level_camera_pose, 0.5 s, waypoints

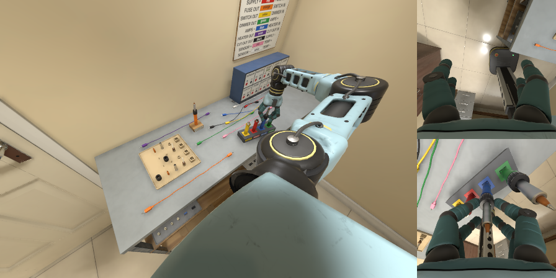R 306 485 562, -2 99 -10, 98 0 -21, 21, tips 19 -18 132, 19 19 131, -19 18 131, -19 -18 131. L -433 291 -79, 0 100 0, 62 0 78, 112, tips 19 66 131, 19 -66 131, -19 -66 131, -19 66 131. Base. Head -52 50. Camera 619, 0 76 65, 100 0 0
R576621391498599490598500479021t500500500i500500500m500500500r500500500 L392573230500600500562500578112t500500500i500500500m500500500r500500500 B500500500 E500500

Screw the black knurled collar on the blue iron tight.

R575621392494600492582500442002t500522490i500467482m500470486r500530486 E501500
